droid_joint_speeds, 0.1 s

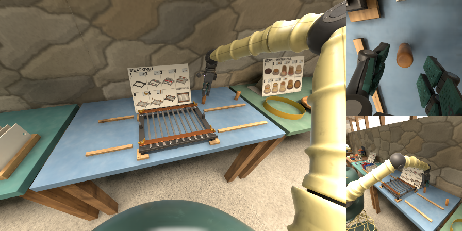R joints 130 22 30 77 -40 -67 126, 890 -238 106, 0 0 -100, 98 -21 0, 54. Torso joints 465. Base. Head 0 41. Camera 135 -1 522, 76 0 -65, 0 -100 0

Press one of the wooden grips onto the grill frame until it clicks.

[0.01, 0.00, 0.00, 0.01, 0.00, 0.00, 0.00, 0.52, 0.000, 0.000, 0.000, 0.00, 0.00, 0.00]
